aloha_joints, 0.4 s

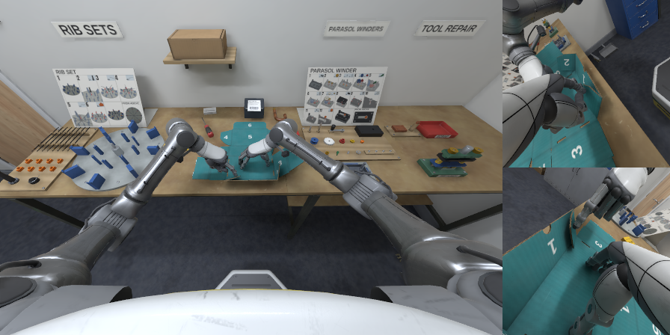R joints 44 25 -42 90 72 -72 -40, 620 -18 11, 1 3 -100, -1 100 3, 104, tips 9 -10 132, 25 113 135, 7 114 136, -11 113 132. L joints 29 30 -24 112 69 -93 -37, 551 137 55, 0 4 -100, -1 100 4, 0, tips 27 -85 102, 29 -122 129, 6 -44 71, -11 -41 63. Torso joints 695. Base. Head 0 52. Camera 126 -1 623, 62 0 -78, 0 -100 0
[0.507, 0.526, -0.412, 1.949, 1.202, -1.616, -0.648, 0.00, 0.027, -0.085, 0.102, 0.029, -0.122, 0.129, 0.006, -0.044, 0.071, -0.011, -0.041, 0.063, 0.759, 0.433, -0.739, 1.571, 1.258, -1.258, -0.699, 1.00, 0.009, -0.010, 0.132, 0.025, 0.113, 0.135, 0.007, 0.114, 0.136, -0.011, 0.113, 0.132, 0.695, 0.000, 0.000, 0.000, 0.001, 0.900]

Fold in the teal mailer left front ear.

[0.553, 0.569, -0.358, 1.999, 1.287, -1.677, -0.586, 0.00, 0.027, -0.086, 0.102, 0.032, -0.124, 0.128, 0.006, -0.043, 0.069, -0.011, -0.041, 0.063, 0.754, 0.423, -0.748, 1.539, 1.258, -1.250, -0.714, 1.00, 0.010, -0.006, 0.133, 0.025, 0.113, 0.135, 0.004, 0.115, 0.137, -0.011, 0.113, 0.132, 0.694, 0.000, 0.000, 0.000, 0.001, 0.900]
